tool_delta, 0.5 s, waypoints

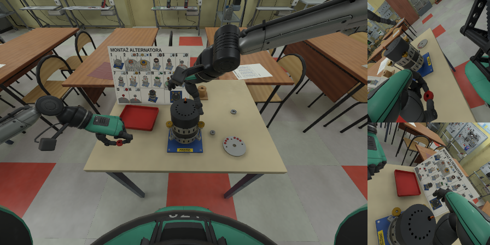R 3 304 340, 0 100 1, -63 -1 77, 96, tips 15 -31 112, 21 124 113, 4 124 114, -13 125 110, -29 120 89. L -232 429 245, 1 100 0, -99 1 -16, 9, tips 18 -30 106, 18 -63 108, 6 -44 64, -10 -42 58, -22 -41 52. Base. Head 0 48. Camera 1366, 0 78 63, 100 0 0

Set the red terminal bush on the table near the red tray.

R500500500t500500500i500500500m500500500r500501499l500500500 L521555581499501500491t500498499i501504498m500500501r500500500l501500501 B500500500
